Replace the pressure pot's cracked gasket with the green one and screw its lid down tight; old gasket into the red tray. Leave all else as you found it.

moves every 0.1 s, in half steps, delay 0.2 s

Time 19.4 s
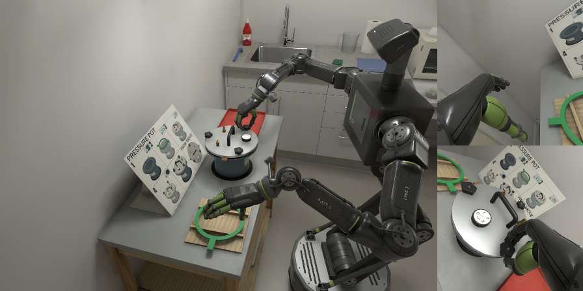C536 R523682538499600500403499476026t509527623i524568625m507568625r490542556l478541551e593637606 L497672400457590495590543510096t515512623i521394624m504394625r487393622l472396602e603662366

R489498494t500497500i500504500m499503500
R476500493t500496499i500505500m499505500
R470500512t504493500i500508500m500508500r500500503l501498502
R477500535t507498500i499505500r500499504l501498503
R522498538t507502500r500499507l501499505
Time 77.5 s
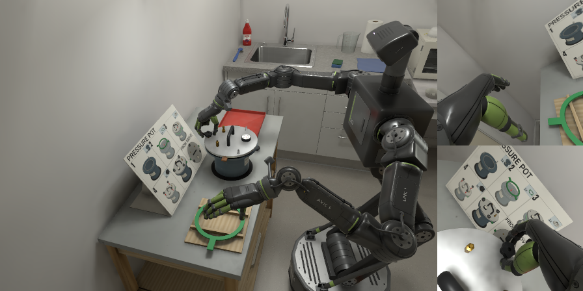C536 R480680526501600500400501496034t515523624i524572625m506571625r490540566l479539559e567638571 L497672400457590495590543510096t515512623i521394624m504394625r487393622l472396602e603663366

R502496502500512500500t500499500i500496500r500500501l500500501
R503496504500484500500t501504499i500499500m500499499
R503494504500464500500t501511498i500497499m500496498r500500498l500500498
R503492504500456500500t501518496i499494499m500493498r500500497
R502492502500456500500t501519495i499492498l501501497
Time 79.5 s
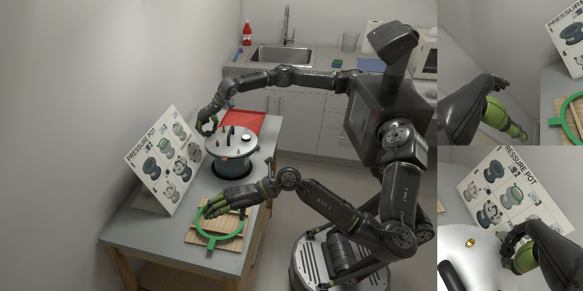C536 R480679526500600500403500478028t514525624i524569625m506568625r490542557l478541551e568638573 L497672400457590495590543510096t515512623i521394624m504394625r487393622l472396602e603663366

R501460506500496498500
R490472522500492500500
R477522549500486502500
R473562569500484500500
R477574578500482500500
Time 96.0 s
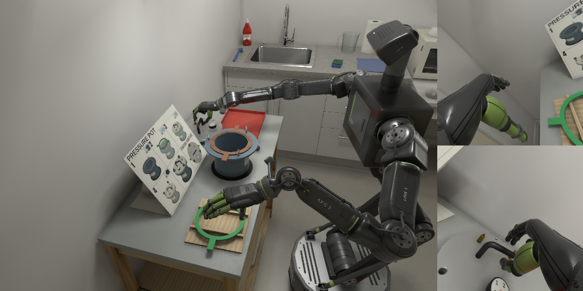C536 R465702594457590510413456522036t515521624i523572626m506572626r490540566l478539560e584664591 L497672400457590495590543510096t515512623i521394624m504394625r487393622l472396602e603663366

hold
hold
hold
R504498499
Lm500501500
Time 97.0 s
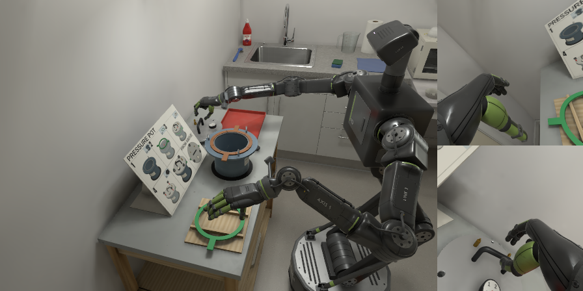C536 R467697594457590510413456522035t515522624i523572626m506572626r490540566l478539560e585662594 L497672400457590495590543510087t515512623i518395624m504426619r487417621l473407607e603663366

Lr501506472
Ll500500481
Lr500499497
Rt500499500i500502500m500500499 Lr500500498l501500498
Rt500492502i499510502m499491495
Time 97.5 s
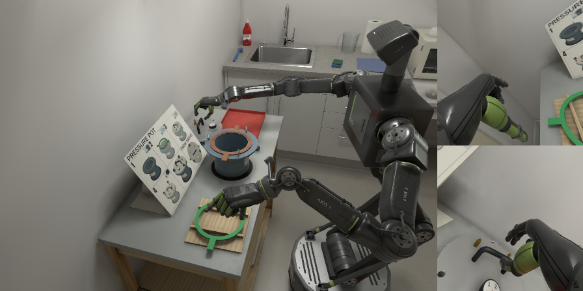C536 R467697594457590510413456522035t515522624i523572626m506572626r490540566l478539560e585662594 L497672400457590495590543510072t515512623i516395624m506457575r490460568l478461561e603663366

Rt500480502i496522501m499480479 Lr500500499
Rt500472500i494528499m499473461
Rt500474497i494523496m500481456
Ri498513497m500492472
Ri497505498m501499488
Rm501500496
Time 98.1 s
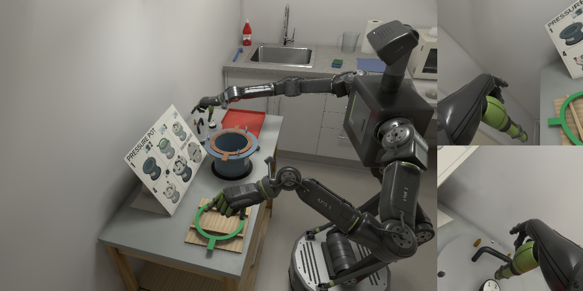C536 R467697594457590510413456522063t515495625i518601625m505544588r490540566l478539560e585662594 L497672400457590495590543510072t515512623i516395624m506457575r490460566l479461560e603663366

hold
R511494492498500498500t500511501i499490501 L502498518504502497500t500489501i500511501
R524486477491498496500i500488501 L502500551507506493500t500488501
R538480464486498493500t500514501i500489500 L502500579512512489500t500487501i500513501
R546476454482496489500t500510496i500490491 L501500596514514487500t500490497i499513490
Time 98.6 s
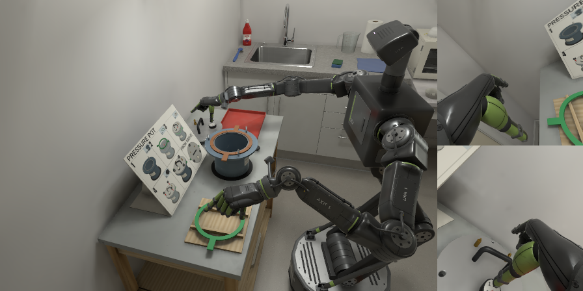C536 R468696593458590509413457522068t515490623i515602625m506543574r490540566l478539560e586662594 L497672402458590497590543510068t515510624i516397625m506457575r490460566l479461560e602663367

R551472449480496490500t500512490i500489485e522486526 L500502602515514485500t500489490i499514485
R552472445480496490500t501513483i501489483 L501502606517516484500t501487483i501511483
R552472443479496488500i501492490 L501502604515516485500t501491485i501502492
R552472443479496488500i501497496 L500502602515516485500t500496492i501503497
R552472445480496490500t500504497i500498499 L500502602517514484500t500496497i501503499
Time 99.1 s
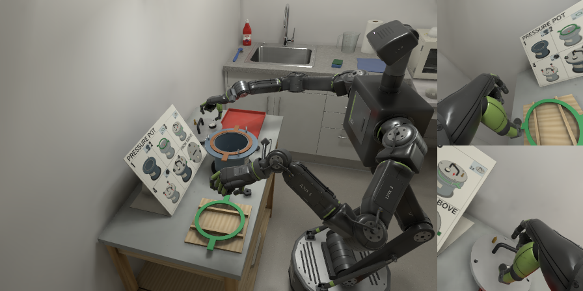C536 R480691580465593493409468525035t516511615i515580612m506543574r490540566l478539560e592660601 L498673428470594514595530503035t516489616i515421611m506457575r490460566l479461560e589667377

R552472445478496490500t500506498i501494498m500500499r500500499l501500499 L500502602515514485500t500494500i501508497m500500498r500500499l500500499
R552472445477496488500t500502500i500499500m499500500r500500501l501500500 L501502604515516485500t500498499i500502499m500500499r501500500e457500558
R550472445479496488500m500500501 L501502604517516484500t500493498i501508498m500500499r500500499
R550472445480496490500t500499500m500500501r500500501 L500504600516514487500t500501499i499497501m500500501r500500501
R552474443480496490500 L500504600516514487500
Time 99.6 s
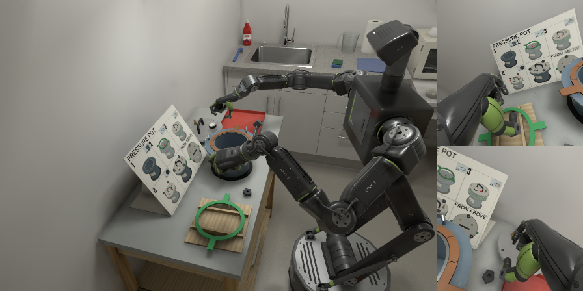C536 R494684564475593474405482527023t516520606i517573607m506543574r490540566l479539559e597659605 L498674457488594531598515492024t516481607i517427606m506457573r490460566l479461559e576669393

R552474443479496488500 L501504604517516484500i499495501
R550476445479496488500e503490505 L500502602517516484500
R540490455484496491500e505496505 L499514586514512489500
R523518475491498496500 L501532555509506494500
R512526487 L501534524504504497500
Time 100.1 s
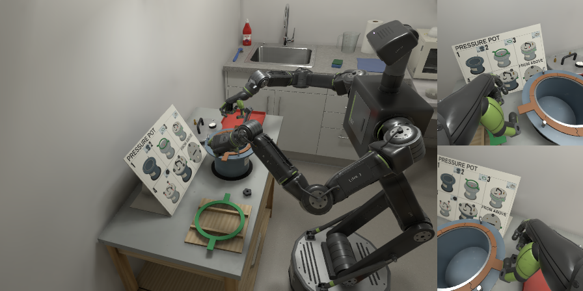C536 R508677548485588455403497526025t516519606i516575608m506543575r490540566l479539560e599657607 L498675486508589545598502479026t516481606i516425607m506457574r490460566l479461559e567669412

R505514495 L501516506
L502502498502500500500
L504498497
hold
hold
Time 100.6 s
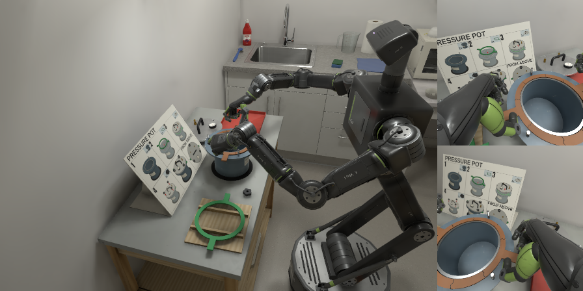C536 R511681545487587452403500525025t516519606i516575608m506543575r490540566l479539560e600659608 L498681495513587548597500475026t516481606i516425607m506457574r490460566l479461559e567672417

hold
R499498496 L503498493
hold
hold
hold
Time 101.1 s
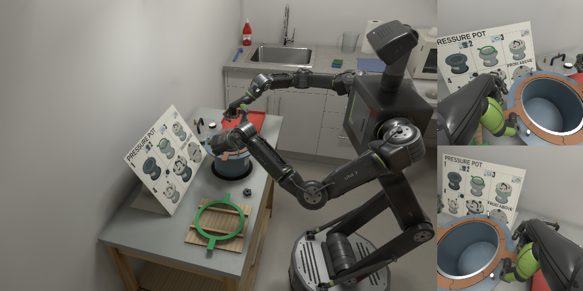C536 R511681545487587452403500525025t516519606i516575608m506543575r490540566l479539560e600659608 L498681494513587549597500475026t516481606i516425607m506457574r490460566l479461559e567672417

R501518496500498500500t500502500i500499500 L506522501t500498500i500501500
R501538496t500506499i501494498m500500498r500500498l500500499 L509548502500502500500t500493499i501507498m500500499r500500499
R501542496t500503500i500497500m500500499r500500499l499500500 L506552501t500497500i500503500m500499500
R503534495t500508498i501492497m500500498r500501498l500500499 L504538497t501492498i501508497m500500499
R504522497t501499501i500501501m500500501r500500501l500500501 L504524497t501501500i500499501m500500501
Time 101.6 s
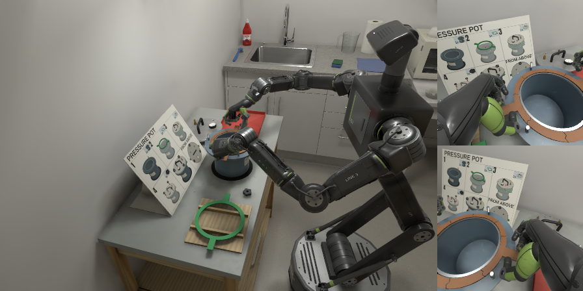C536 R510687545488587452403500524021t516522606i517572607m506543574r490540566l479539559e601661607 L499688495513587548597500474020t516478606i517428606m506457574r490460566l479461559e568675417

R504514497t501503499i501494498m500500499r500500499l501500499 L502514498t501496499i501507498m500500499r500500499l500500499
Rt500496502i499504502m500500501r500500501l500500501 L502506498t500504501i499497502m500500501r500500501l500500501
R504506497t499496501 Lr500500501
Rt499494502i499506502 Lt499505502i499495502
R502506498i499505502
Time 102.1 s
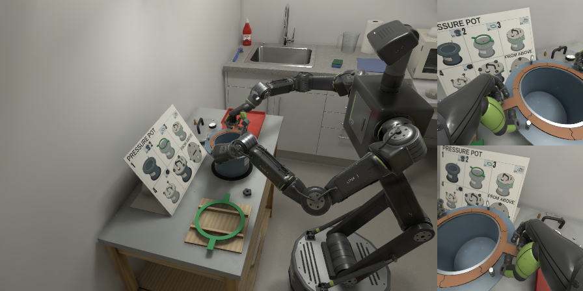C536 R511691544487586451403500524016t518525605i517569606m506543574r490540566l478539560e602663607 L499693495513586549597500474017t518476605i517430607m506456574r490460566l478461560e570678417

Rt499501502i500497502 Lt499498501i500504500
Rt499503501i500496501
R504506497 Lt500496500
Rt500504500i501495500 Lt500496500i501505500
R502506498t500504500i501495500
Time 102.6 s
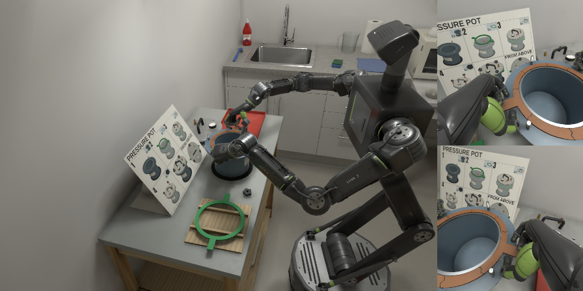C536 R511691544487586451403499524017t517524607i517568608m506543574r490540566l478539560e602663607 L499693495513586549597500474016t517476606i517432607m506456575r490460566l478461560e570678417

Lt499497500i500504500
Rt499503500i500495500 Li500505500
Rt499503500 Lt499497500
Rt499503500i500496500 Lt500497500i500500501
Rt499501499i500499499l501500499 Li501502499m500500499r500500499l501500499
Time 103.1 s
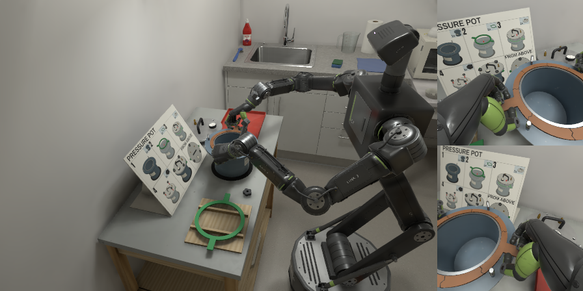C536 R510691544487587451403500524009t518528606i518562607m506543574r490540566l478539560e602663607 L499693495513586549597500474009t518472606i518438608m506457575r490460566l478461560e570678417

Rt500504498i501496498m500500498r500500498l501500498 Lt500495498i501505497m500500497r500500497l501500497
Rt500507497i501492496m500500497r500500497l501500497 Lt500492496i502509495
Rt500508497m500500497 Lm500500497r500500497l501500497
Rt500507497m500500497r500500497l501500497 Lt500491496i502511495m500500497r500500497l501500497
Rm500500497r500500497 L502502500m500500497r500500497
R502500498m500500497l501500497 L502498500500502500500i501511495m500500497r500500497l500500498
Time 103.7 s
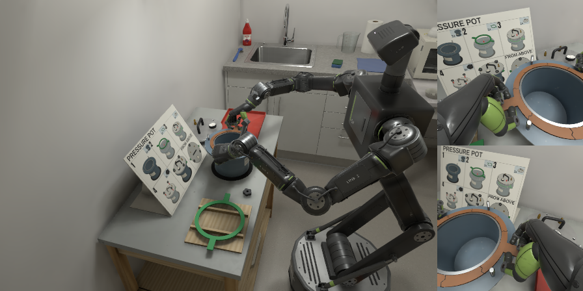C536 R511691544487587451403499524008t518529606i518562607m506543571r490540563l479539557e602663607 L499693495513586549597500474008t519470606i519437608m506456571r490460563l479461557e570678417

R502494498m500500497r500500497 L502492500m500500497r500500497l500500498
R502486498i502491496m500500497l500500498 L502482500t499493497i501510496m500500497l500499498
R502476498t500505497i502492496m500500497r500501497l500500498 L504476499t500496498i501507497m500500497r500499497l500499498
R504478497t500502498i501495498m500500497l500501498 L504480499t500497498i501506497m500500497
Rt499501498i500496498m500501498 Lm500499498l500499499
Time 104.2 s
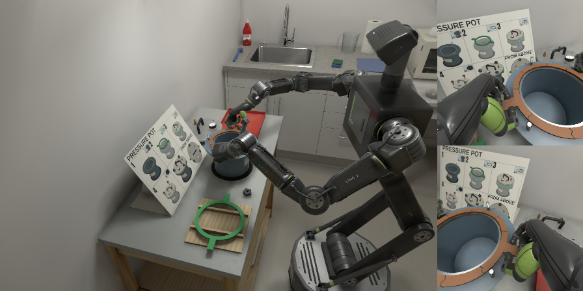C536 R510690544488587452403500524008t518530607i518562608m506544566r490540559l479539554e601663607 L499691495514587548596500474008t518470607i518438608m506456566r490460559l479461553e570677417

Rm500501498r500501499l500501499 Lm500499498r499499499
Rl500501499 Lr499498499l500499499
Rt500501499r499501499 L502498498
Rr499502499l500501500 Ll500499500
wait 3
R501476496 L504476497
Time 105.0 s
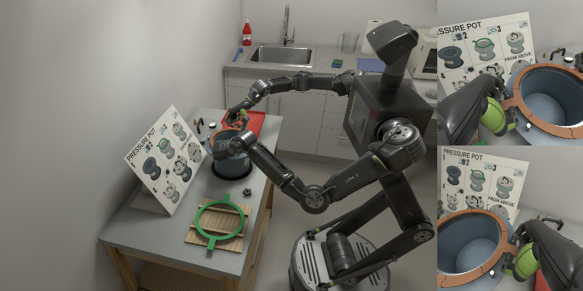C536 R511688544488587451403500524009t518529606i518562608m506544563r490543556l478541551e601662607 L499689495513586548596500473009t518470607i518438608m506455563r490458557l478458551e569676417

R501454496 L504454497
R502440498t500502499 L502440500
R502438498t500501499 L504438499
R502440498m500500501 L504442499
R502448498t500502499i501495498e487476498 L504448499
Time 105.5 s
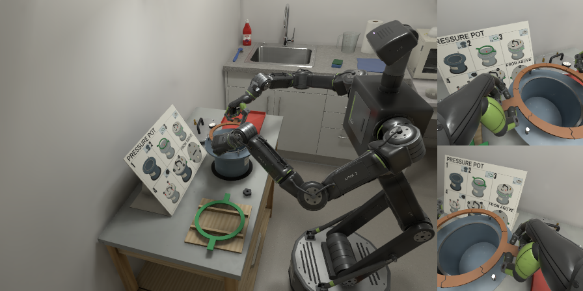C536 R510678544488587452403500524009t518529606i518562608m506544563r490543556l478541552e599659607 L499680495513587548596500474009t518470607i518438608m506455563r490458557l478458551e567673417

R502468498t500503498i501494497m500501500 L502468500t500496498i502507497
Rt500502499i501495498l500501499 L502488500t500495497i502508496
Rt500501499i501496498 Lt500497498i501506497r500499499
R503498495 Lr500499500
Rl500499500 B500499499
Rm500499500 B499492494
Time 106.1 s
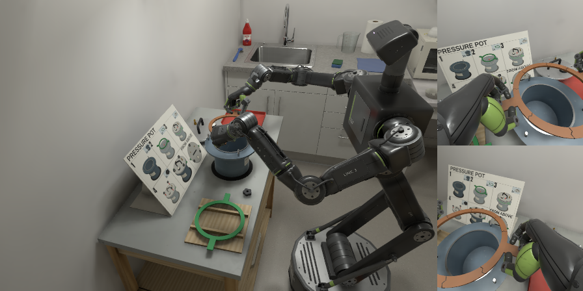C536 R510670544488587452403500524009t518530607i518562608m506545563r490543556l478542551e597655607 L499671495513587548596500474009t518470607i518438608m506455563r490458556l478458551e564667418

B498480484
Lt500496497i501507497 B496467474
Lt500495497i501508496r500500499 B494457466
Lt500494497 B494452462
Lt500493496i502510495l500500499 B494452463
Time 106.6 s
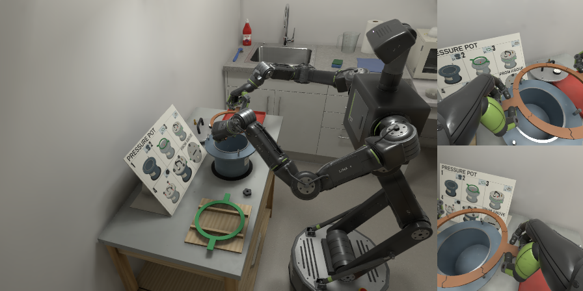C536 R514670556486587453404500528009t518529607i518562608m506545563r490543556l478541551e604655617 L500672507516586548595500469009t518470607i518438608m506455563r490457557l478458552e563667430

Lt500496498i501507497 B495459468
Rt501503498i501495497 Lt500497498i501506498 B496470476
Rt501502498i501496498 Ll501500500 B498484487
Ri501495497l501501500 B500492494
Rt501503498i501493497 Li501506497r500500501l501500501 B501488490
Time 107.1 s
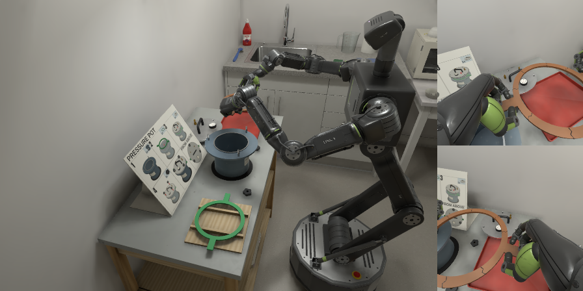C536 R530670599480586454409500540009t518529606i518562608m506545563r490543556l478541551e625655644 L510671552521587545590500457009t518470607i518438608m506455563r490457556l478458551e561667463

Rt501504498 B501475481
R505500517498500501500t500501499i500495498m500501499r500500499 Lt500496498 B502462472
R511502526i500496498 Lt500495497i501507496r500500499 B502455466
Rm500501500r500499500 Lt500496498i501506497 B502452464
Rm500500501 Lt500497498 B502455467
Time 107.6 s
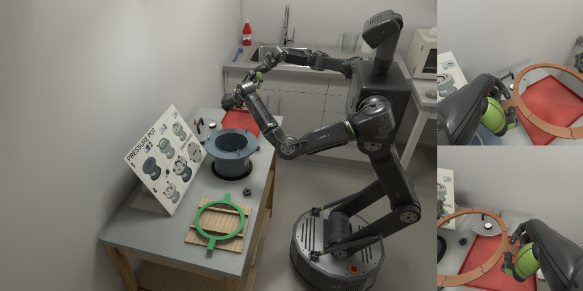C536 R537669618477587456412500547009t518530606i518562608m506545563r490543556l478542551e641655663 L514671573525586544587500451009t518470607i518438608m506455563r490457557l478458552e560667489

Ri501496498 B502463472
Rr500501500 B501475480
B501489491
hold
R498496492i501495498
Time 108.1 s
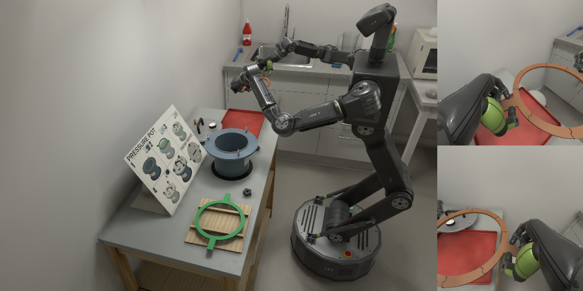C536 R553670651472586458417500555009t518529606i518562608m506545563r490542556l478542551e655655680 L525671609529587540582500442009t518470607i518438608m506455563r490457556l478458552e561668513

hold
Ri500496498
hold
Rl500499501
hold
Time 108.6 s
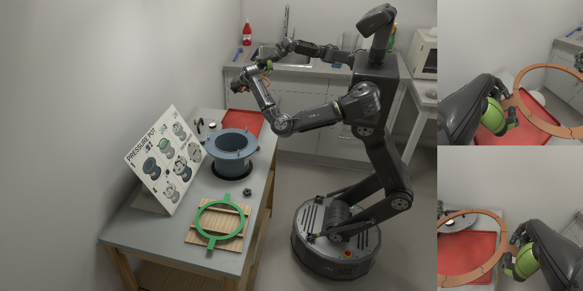C536 R553670650472587458417500556009t518529606i518562608m506545563r490543556l478542551e656655680 L525671608529586541582500442009t518470607i518438608m506455563r490457556l478458552e560667514

hold
R486520485507496496500 L495520480493496504500
R473544474514490492500 L489546467486490508500
R463560466515486491500 L483562457485486509500
R459566464516486492500t500503498i501495497 L482568450485486509500
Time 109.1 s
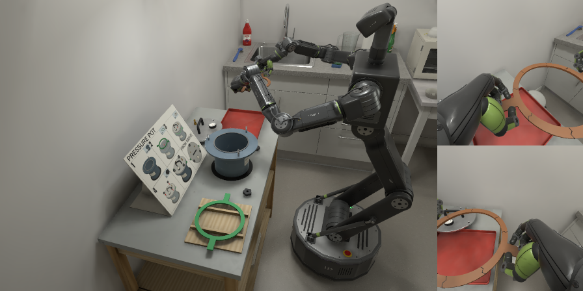C536 R552672650474588460416500555009t518529606i518562608m506545563r490543556l478541552e654656680 L525673607528588539582500443009t518470607i518438608m506455563r490457556l478458551e561668513

R458572462516486492500t500502499i501496498l501501499 L480570449485486509500
R458570462516486492500t500503498i501495498 L482570450484486508500
R458570462517486494500t500503498i501494497m500500499 L482570450484484508500
R458570462517486494500t500504497i501493497 L483570452484484508500
R458570462517486494500t499505497i501492496e446514458 L483570452483486506500
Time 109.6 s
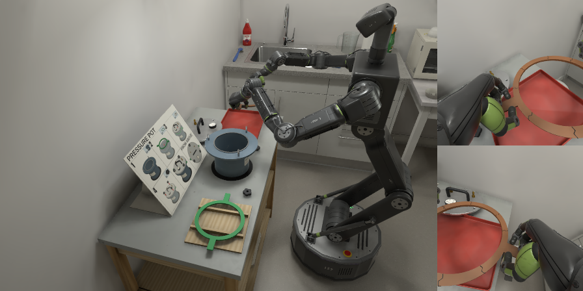C536 R541691641487595470409500543009t519530607i518562607m506545563r490543556l478542551e640662672 L519692594515595528589499455009t518470607i518438608m506455563r490457556l478458552e563675504

R459568464517486494500t500506496i502491495 L484570454483486506500
R470558474515490498500 L488562465487488506500
R483548484511494498500t500509496i502489495 L495548480490494503500
R494526494 L499524491494498501500
R500506500
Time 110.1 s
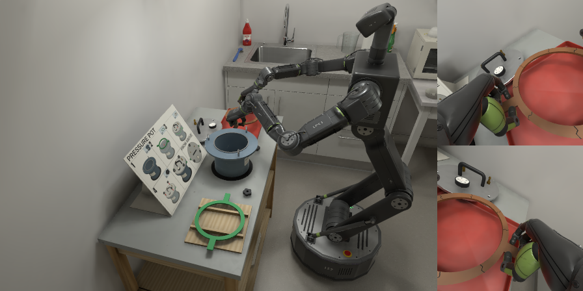C536 R529712632495599485405500530009t519530607i518562607m506545562r490543556l478542551e626667660 L514714582507599515595498467009t518470607i518438608m506455563r490457556l478458552e568681498

L503498501
Rt499507496i501490496r500500499
Rt499504497i501493497
Rt499503498i501494498
R504496502m500500501
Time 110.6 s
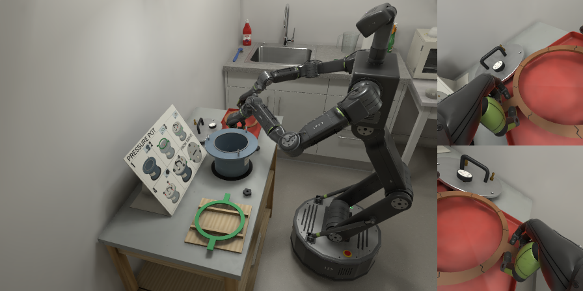C536 R528714632496599486404500529009t519530607i518562608m506545562r490543556l478542551e626668660 L514716581506599513595498468009t518470607i518438608m506455563r490457556l478458552e568682499

R505496504r500500501l500499501 L503496501
Rt499504497i501494497 Lt499496497
hold
hold
R514518501501502502500 L508518502500502500500t499497498
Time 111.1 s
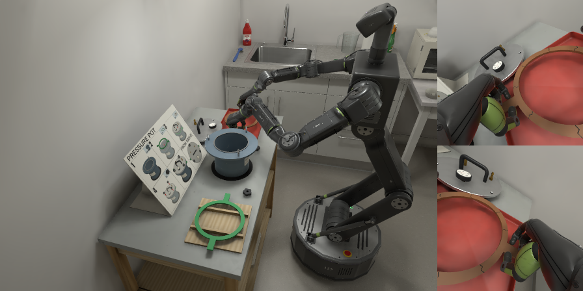C536 R529714632496599486404500530009t519530607i518562608m506545563r490543557l478541551e626668660 L514716582506599513595498468009t518470607i518438608m506455563r490457556l478458552e568682499

R525538503501506502500t499503498 L513538506500504500500
R519544505t499504498 L513544506498504501500
R508536502t499503498 L505536501t499496498i501507497e504508500
R503520498 L502520499t499497498i501506497
R501504497
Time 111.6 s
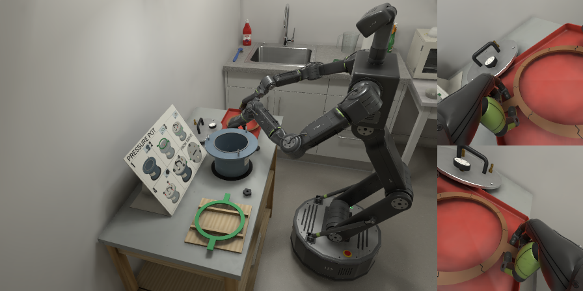C536 R532722633495599487405499532009t519530607i518562608m506545563r490543557l478541551e630671661 L516724583506599512594498465009t518470607i518438608m506455563r490457556l478458551e569684499

L502496499
hold
Ri501495498 Li501504498
Rt499501499i500498499 Lt499499499i500502499
Rt500499500i500501500 Lt500501500i500499500
Rt500496501i500503500 Lt500504501i500497500
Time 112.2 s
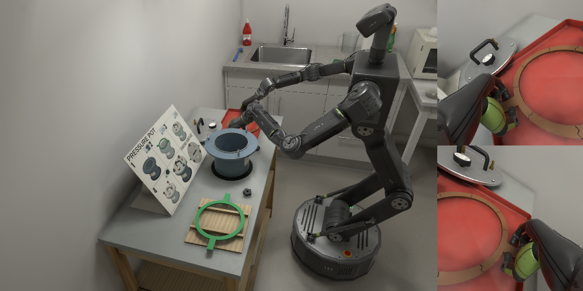C536 R532724633495599487405499532009t519530607i518562608m506545563r490543557l478541551e630673660 L515725583506599512594498466009t518470607i518438608m506455563r490457556l478458551e570685499

Rt500494501i500506500 Lt500506500i500494500
Rt499489501i499512500m500499505r500500503l500499502 Lt499511501i499488499m500501505r500500503l500500502
Rt498492500i498510499m500500506r500498506l501498506 L502498499m500502507r500501504l501502505
Rt498496499m500500506r500499504 Lt499505499i499494499m500501509r500502507l500501503
Rt499500498m500500505r500497504l500499503 Lm500500506r500501504l501503504
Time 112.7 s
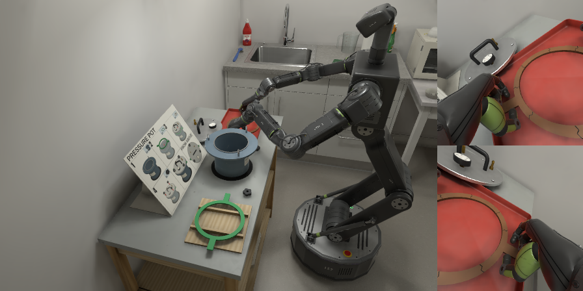C536 R532724633495599487405499532018t518523608i518568609m506545564r490543557l478541552e630673660 L515725583506599512594498466018t518476607i518431608m506456564r490457557l478458552e570685499

Rm500499504r500498504l500500502 Lt499499499m500499504r500499503l500502503
Rm500499504 Lr500500502
Rl501500502 Lr500500502l500500502
Lm500500501
Lr500501501
